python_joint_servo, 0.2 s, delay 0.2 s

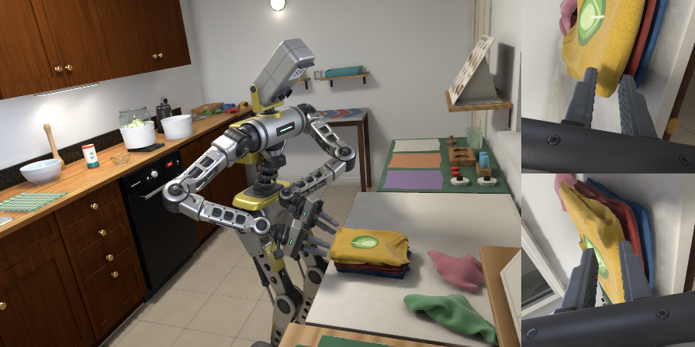R joints -22 71 -13 116 -163 3 -46, 428 -287 876, 79 45 -41, -39 -15 -91, 22. L joints 60 -17 -115 89 0 -105 32, 378 -146 875, 92 -3 -38, -38 -14 -91, 22. Torso joints 426. Base. Camera 1037 -1187 1501, -64 70 -31, 76 64 -14
right.servo_j([-0.392, 1.246, -0.220, 2.033, -2.853, 0.053, -0.805])
right.gripper.move(0.022)
left.servo_j([1.055, -0.292, -1.999, 1.553, -0.006, -1.838, 0.551])
left.gripper.move(0.022)
torso.move(0.426)
base.move(0.000, 0.000, 0.000)

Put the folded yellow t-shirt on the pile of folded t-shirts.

right.servo_j([-0.691, 1.285, 0.046, 2.093, -2.846, 0.031, -0.785])
left.servo_j([0.984, -0.301, -1.955, 1.601, -0.063, -1.903, 0.499])
